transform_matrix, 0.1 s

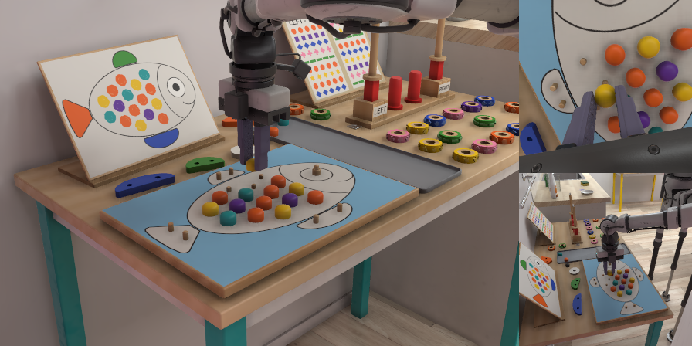R 667 39 838, 1 0 -100, -94 34 0, 23. Base. Camera 254 837 1200, 41 -82 -40, -89 -45 -1
matrix: -0.342 -0.940 0.005 0.667 -0.940 0.342 0.001 0.039 -0.003 -0.005 -1.000 0.838; gripper: 0.023
base: 0.000 0.000 0.000

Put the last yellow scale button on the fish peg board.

matrix: -0.341 -0.940 0.006 0.668 -0.940 0.341 0.000 0.039 -0.002 -0.006 -1.000 0.819; gripper: 0.000
